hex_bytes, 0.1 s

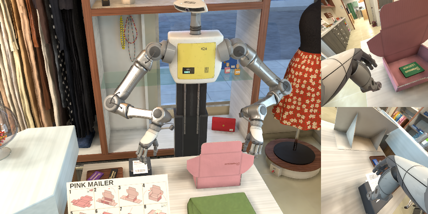R -81 980 1363, 1 100 -1, -68 0 -73, 66, tips 12 10 134, 25 92 136, 7 92 135, -11 93 132. L 436 986 1398, -34 94 -2, -14 -3 99, 49, tips 13 -18 134, 25 -84 135, 7 -84 135, -12 -85 132. Base. Camera 1118, -1 45 89, 100 3 0

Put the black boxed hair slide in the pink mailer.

7458B08028017FF8E25D1800800800800800800800800800800800800800800800800800800856800800800800800800800800800800800800800800800
